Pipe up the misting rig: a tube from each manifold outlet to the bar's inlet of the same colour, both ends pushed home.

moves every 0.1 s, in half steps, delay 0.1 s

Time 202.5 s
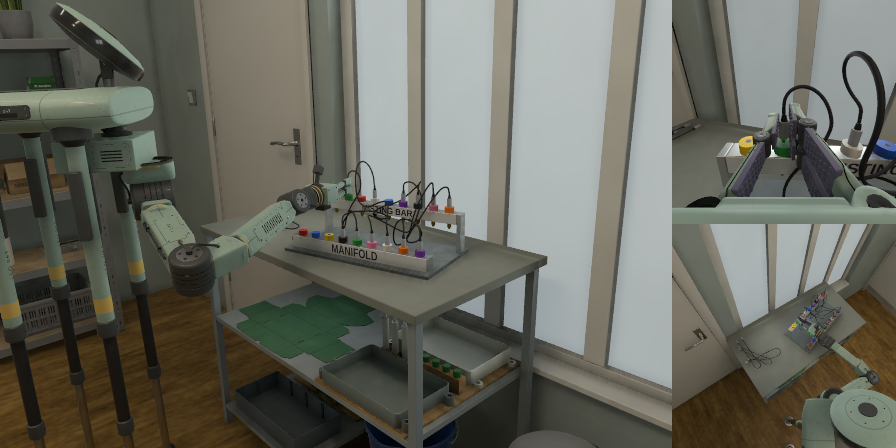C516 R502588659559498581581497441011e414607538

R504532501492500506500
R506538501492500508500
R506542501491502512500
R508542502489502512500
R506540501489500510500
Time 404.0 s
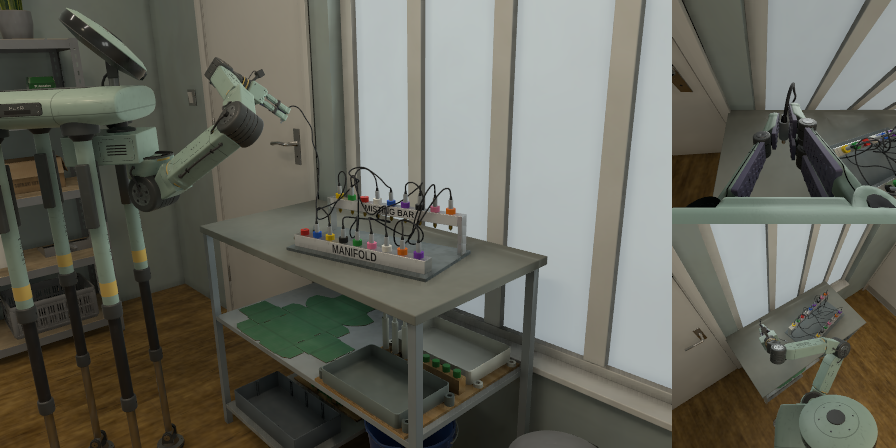C516 R452533715575554539556480420011e434534612

R496382476471478433500e483492477
R497374477471482435500e489492487
R497370479470488437500e492492492
R498384481476492449500e501498504
R500404484484496463500e504500509
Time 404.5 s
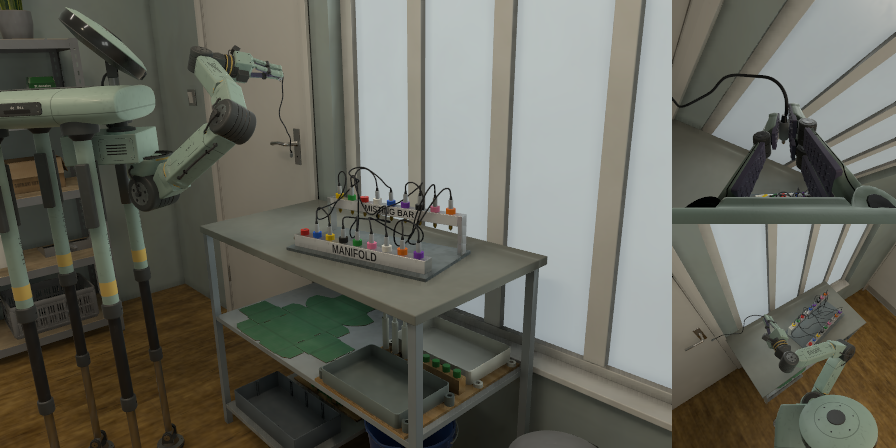C516 R450500708587516546542429444011e431532608

R503428486493498478500e500496508
R504454491e497492505
R501476496e497492505
R500488498500500500500
R500496500
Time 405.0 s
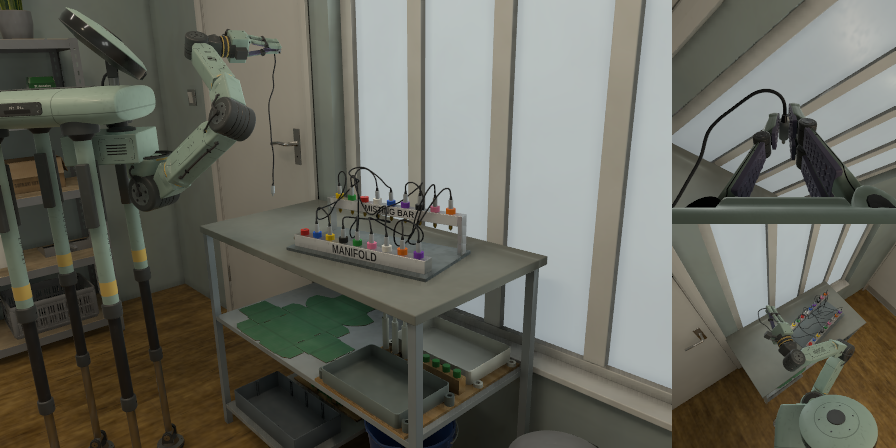C516 R450483705588504547529418450011e431530609

hold
hold
hold
hold
hold
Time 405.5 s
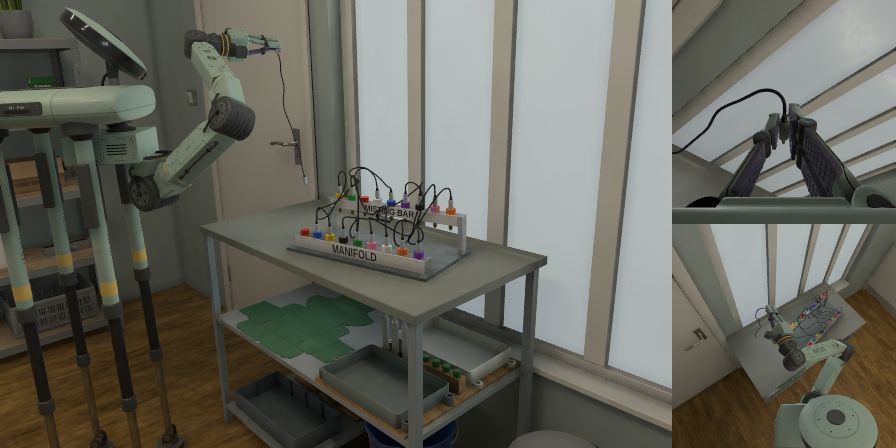C516 R450482705588504547529418451011e430530609

hold
hold
hold
R500498500
hold
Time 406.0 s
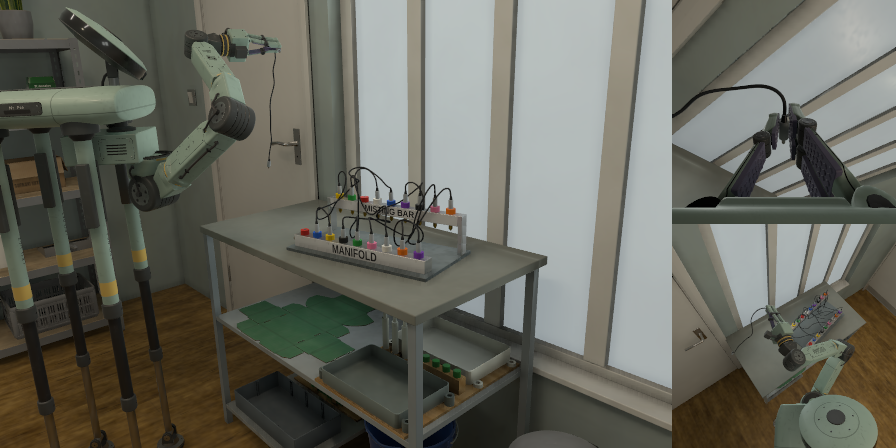C516 R450483705588504547529418451011e430530609

hold
hold
hold
hold
hold
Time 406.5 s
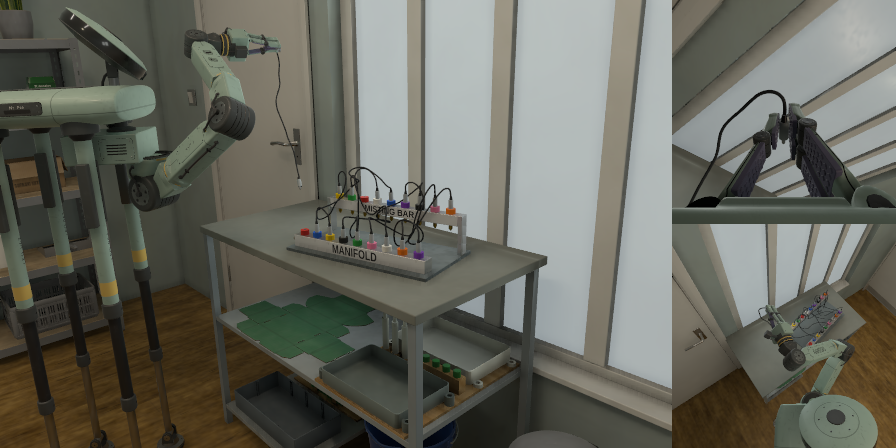C516 R450482705588504547529418451011e430530609

hold
hold
hold
hold
hold
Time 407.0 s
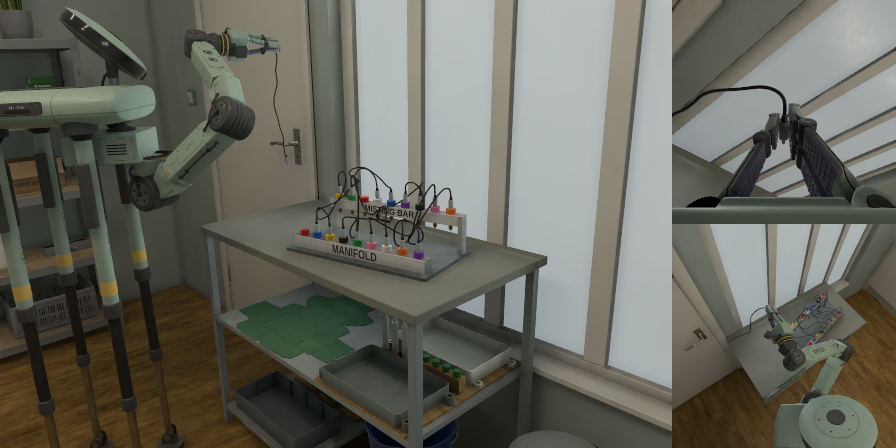C516 R450482705588504547529418451011e430530609

hold
hold
hold
hold
hold
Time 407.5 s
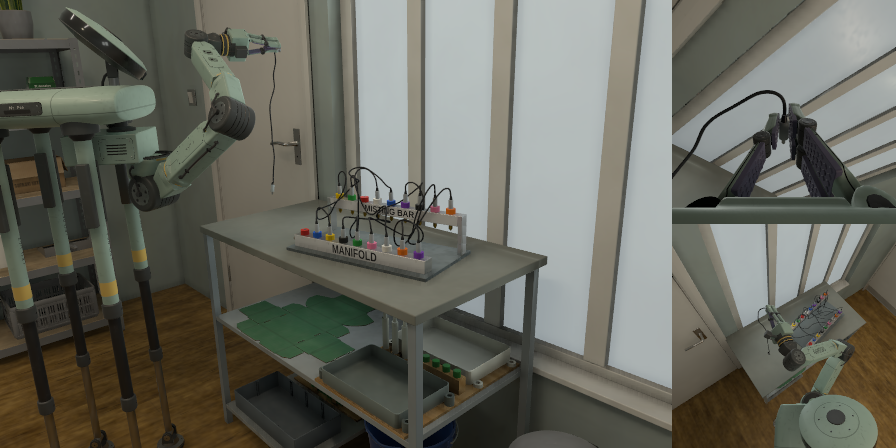C516 R450482705588504547529418451011e430530609

hold
hold
hold
hold
hold
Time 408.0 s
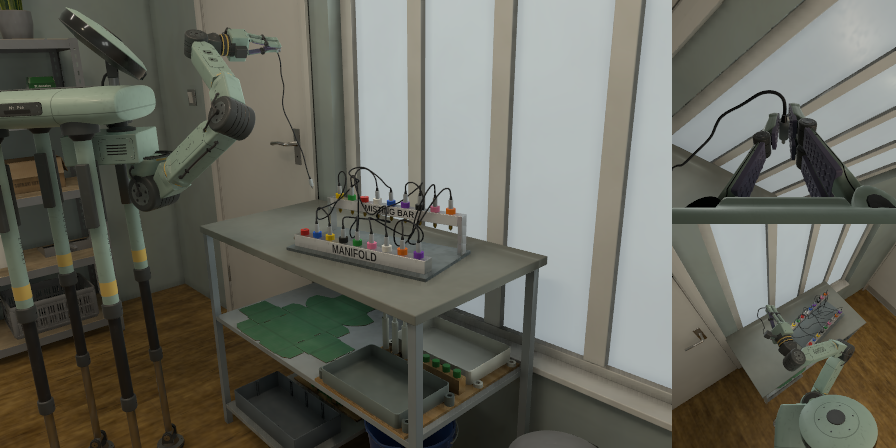C516 R450482705588504547529418451011e430530609

hold
hold
hold
hold
hold
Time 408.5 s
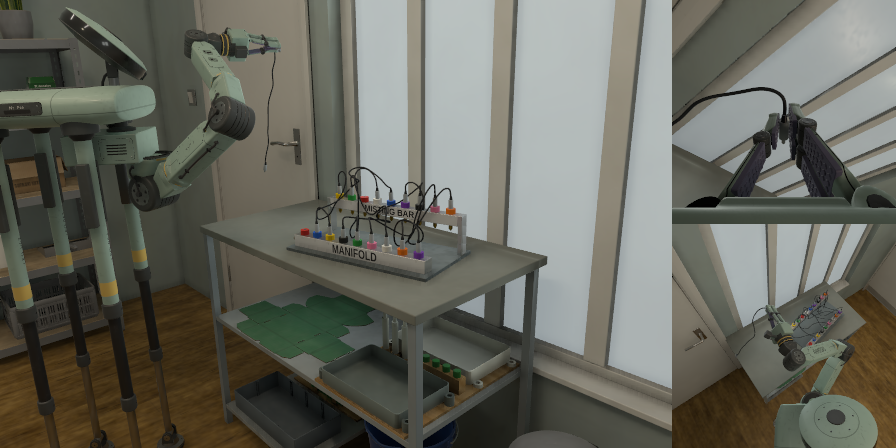C516 R450482705588504547529418451011e430530609

hold
hold
hold
hold
hold
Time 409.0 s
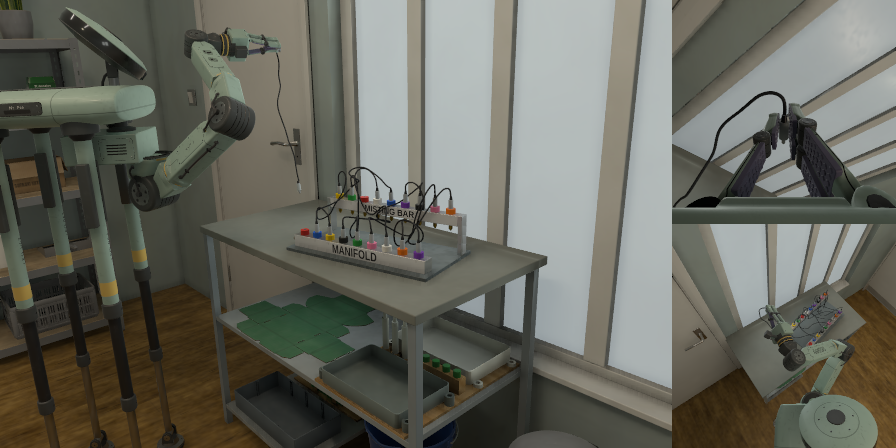C516 R450482705588504547529418451011e430530609

hold
hold
hold
hold
hold
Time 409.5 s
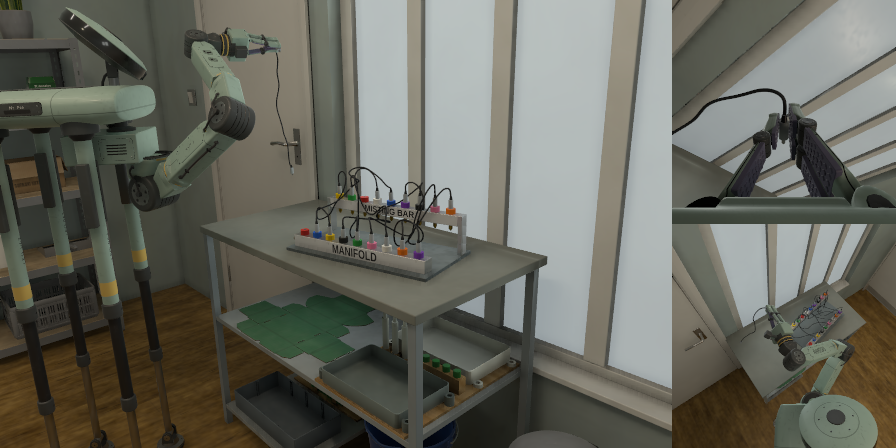C516 R450482705588504547529418451011e430530609

hold
hold
hold
hold
hold
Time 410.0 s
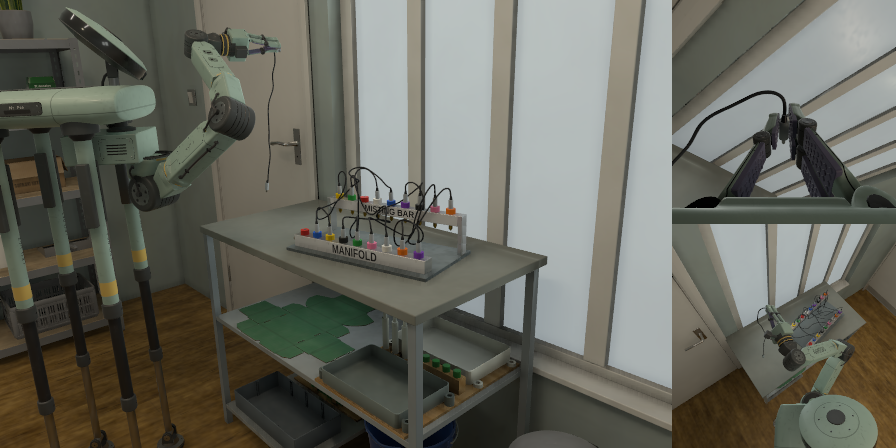C516 R450482705588504547529418451011e430530609

hold
hold
hold
hold
hold
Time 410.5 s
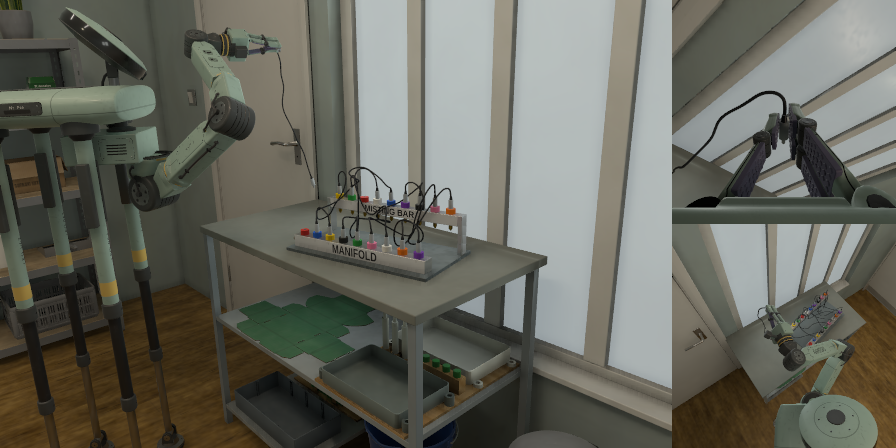C516 R450482705588504547529418450011e430530609

hold
hold
hold
hold
hold
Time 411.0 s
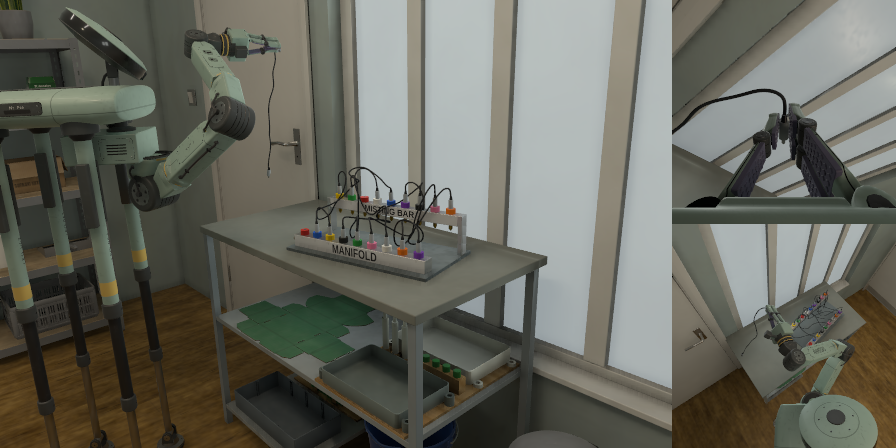C516 R450482705588504547529418451011e430530609

hold
hold
hold
hold
hold
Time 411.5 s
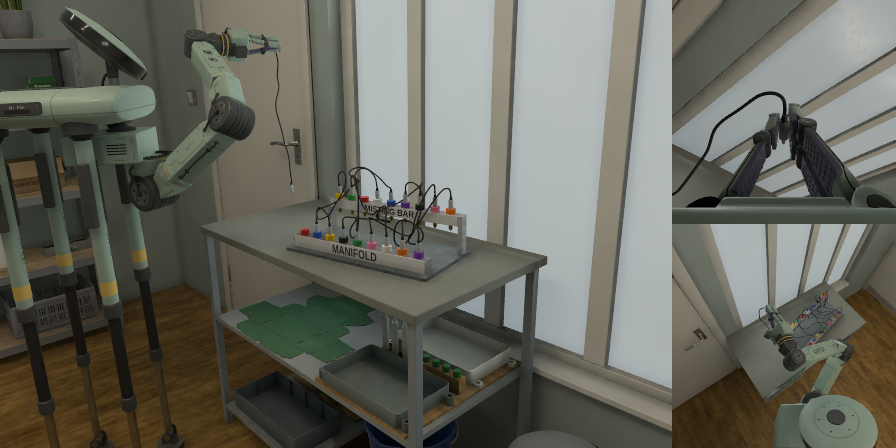C516 R450482705588504547529418451011e430530609

hold
hold
hold
hold
hold
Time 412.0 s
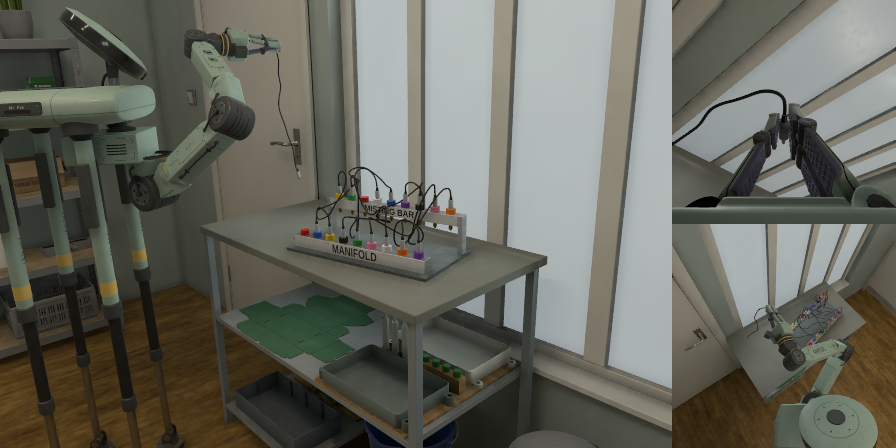C516 R450482705588504547529418451011e430530609

hold
hold
hold
hold
hold
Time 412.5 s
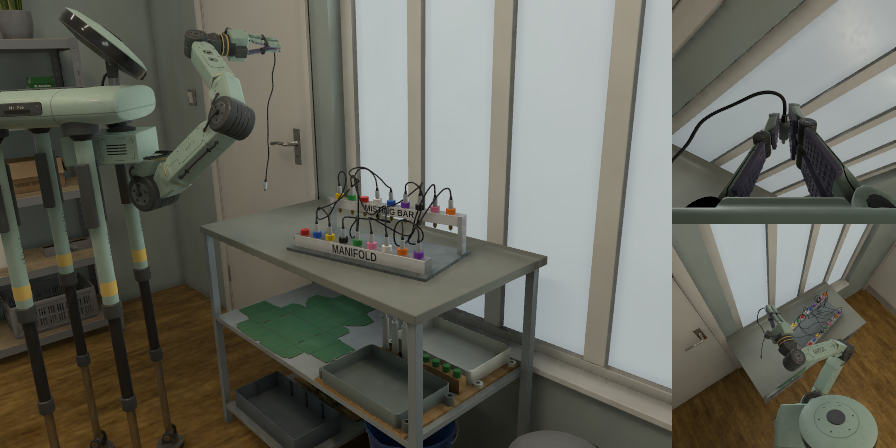C516 R450482705588504547529418451011e430530609

hold
hold
hold
hold
hold
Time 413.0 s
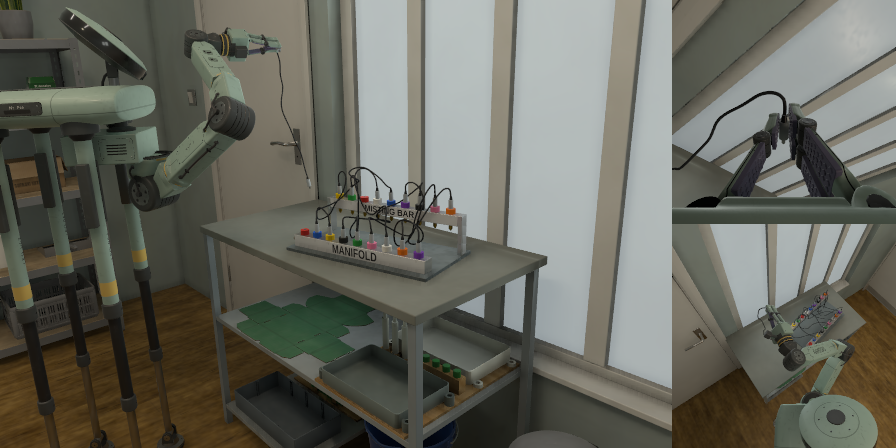C516 R450482705588504547529418451011e430530609

hold
hold
hold
hold
hold
